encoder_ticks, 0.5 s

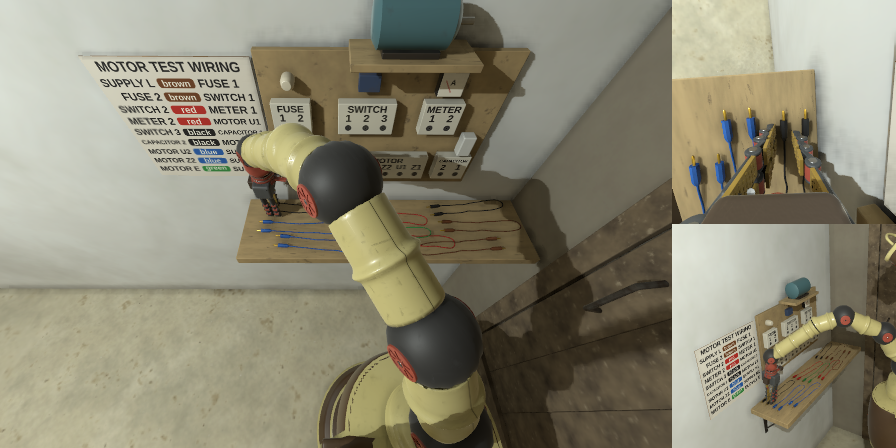R joints -33 30 21 71 -6 51 -48, 646 377 27, 14 0 -99, 99 -9 14, 25. Torso joints 120. Base. Camera 51 193 742, 59 -3 -81, -4 -100 0
1671,2389,2290,2856,1983,2627,1499,25,120,0,0,2048

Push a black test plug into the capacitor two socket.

1671,2398,2293,2853,1982,2619,1500,25,120,0,0,2048
